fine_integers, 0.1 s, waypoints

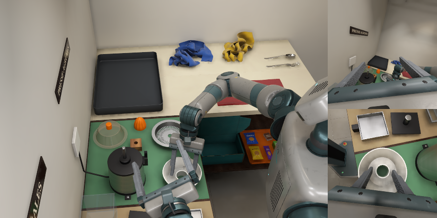R 410 -200 815, 5 37 -93, 99 -16 0, 72. L 475 26 1200, 36 -93 -7, -85 -36 39, 128. Camera 386 616 1948, 9 -72 -69, -99 -12 0
41037,-19967,81494,-21741,-18556,-4199,7173,47519,2604,119963,16385,-6936,11490,12800

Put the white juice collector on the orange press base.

41056,-19637,80629,-21751,-18530,-4179,7173,47492,2597,119970,16368,-6937,11503,12800
